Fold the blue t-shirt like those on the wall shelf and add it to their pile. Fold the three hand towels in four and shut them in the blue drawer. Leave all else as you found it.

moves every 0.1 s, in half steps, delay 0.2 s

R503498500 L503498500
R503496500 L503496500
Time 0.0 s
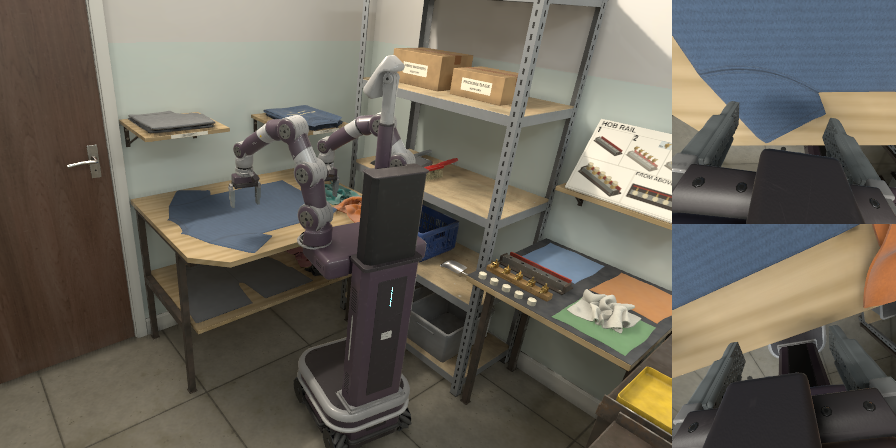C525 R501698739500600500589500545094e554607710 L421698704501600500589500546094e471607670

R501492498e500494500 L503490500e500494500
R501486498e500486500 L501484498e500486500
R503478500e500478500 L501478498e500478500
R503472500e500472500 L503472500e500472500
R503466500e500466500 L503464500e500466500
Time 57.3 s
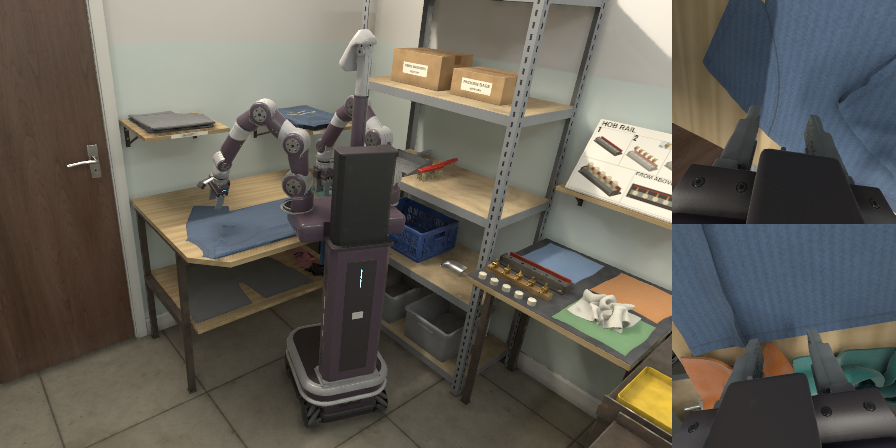C525 R498711781500600500438500578050e531600752 L385709726477592530558538428050e441600700

L503498495
hold
L501498498
hold
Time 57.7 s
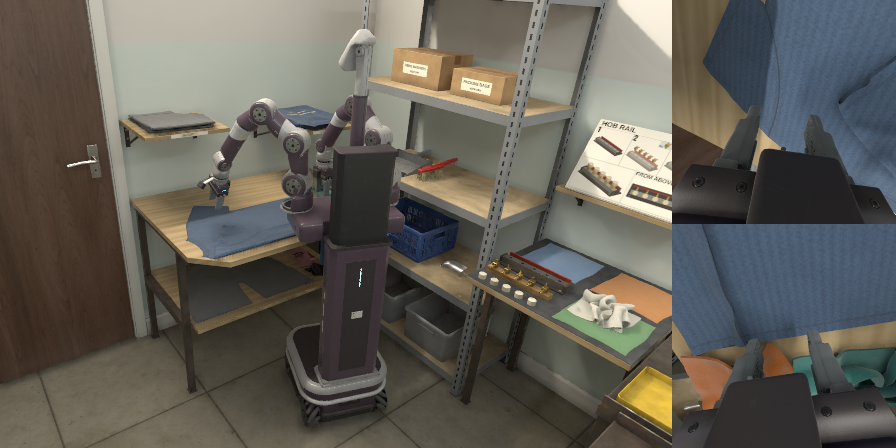C525 R498711781500600500437500578050e531600752 L385709726477592530558538428050e441600700

hold
R492506514503500502500 L491506516498500499500
R481514530507500505497 L478514531495500497497
R467522546508500506500 L462524549492500494500
R459528557510500510500 L454528561490500493500
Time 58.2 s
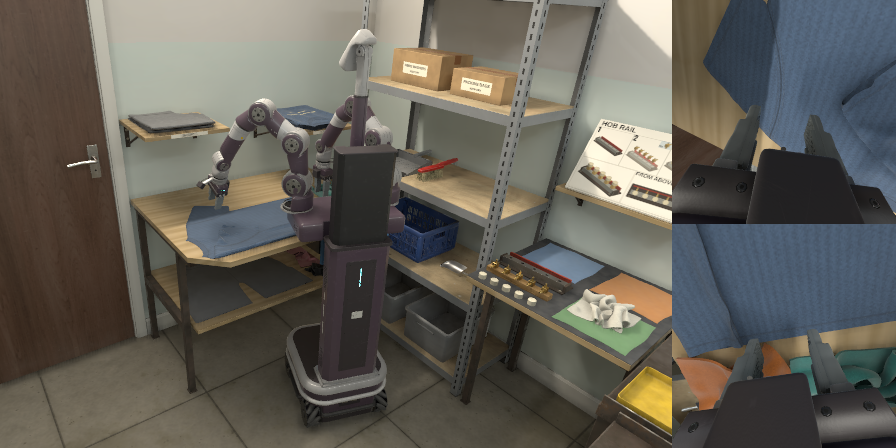C525 R496713784498600502437497578050e530601754 L383710729478593529558536427047e438602703

R457530563512500511500 L450530567490500493500
R456530565513502509500 L451530568491500496500
R459528561513502509500 L453530565489500495500
R461528558510500507495 L454528561490500493497
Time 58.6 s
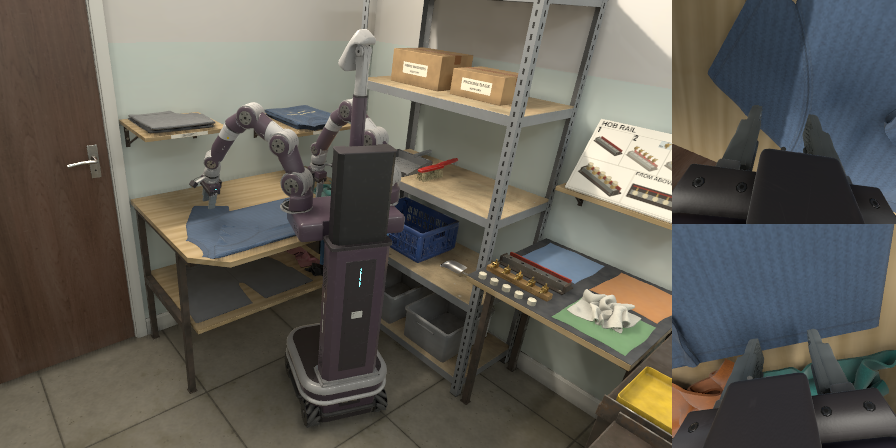C525 R487719796493599509438488578047e524609761 L372717742484596521560527425047e425609713

R464526550 L459528554489500492500
R469524544498500499500 L465526549487500491500
R474520536493500495500 L471524541485500490500
R478518531490500493500 L474522533487500491500
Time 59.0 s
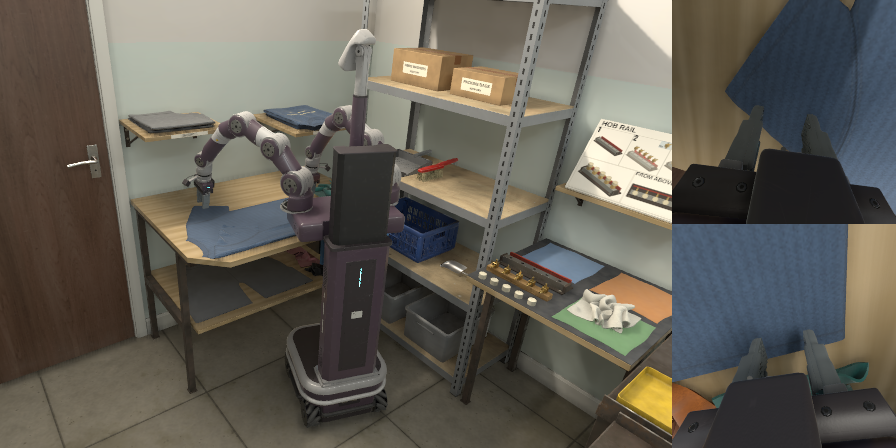C525 R479725807491599512439486578042e519618767 L363724754491599512561515423044e416621723

R484514523490500493500 L483518524489500492500
R490510515492500494500 L488510516492500494500
L495504507
R500500500
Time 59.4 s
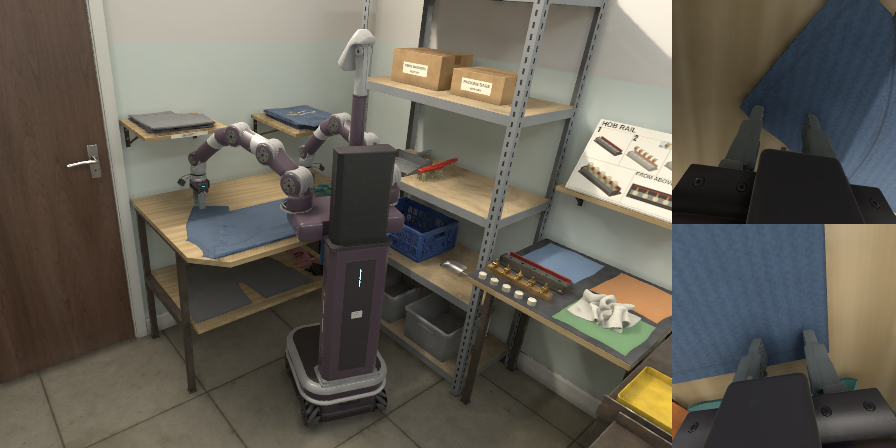C525 R475728813497600504438495578042e515626772 L358728760498600503562504422044e412633729

hold
L503496500
hold
hold
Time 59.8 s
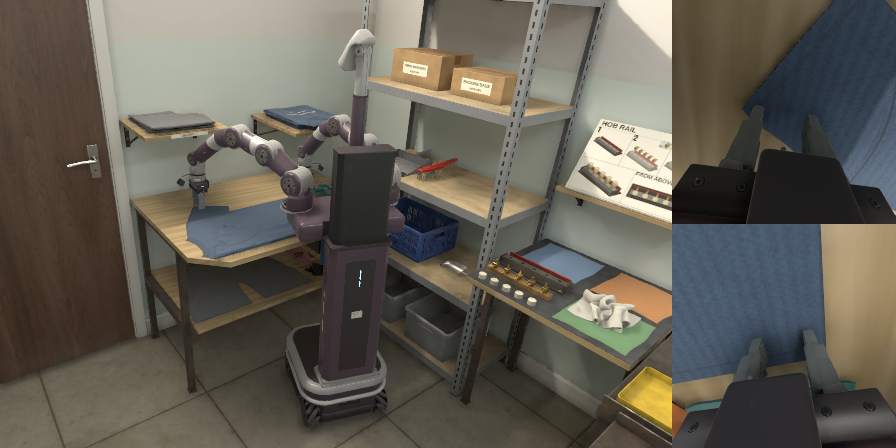C525 R475729813497600504438495578042e514627772 L358728760498600503562504422044e411633729

R503498500 L503496500
R503498502 L503496500
hold
hold
